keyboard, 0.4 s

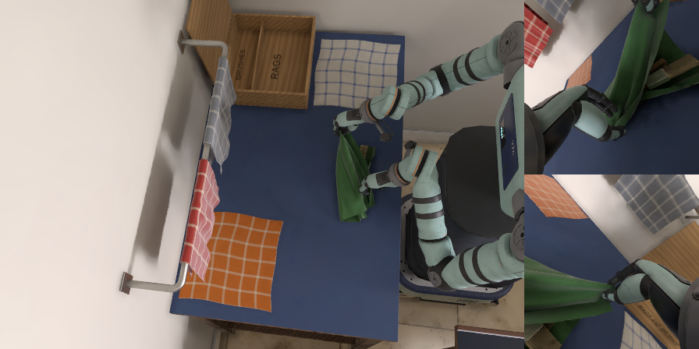R 115 1265 646, -14 99 2, -98 -14 12, 0, tips 13 37 104, 17 48 106, 3 36 104. L 200 1322 492, 0 100 1, 99 0 12, 27, tips 12 -20 105, 18 -59 106, 4 -59 106. Base. Camera 1364, -8 92 38, 100 9 0

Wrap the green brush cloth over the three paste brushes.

L> f16 w2
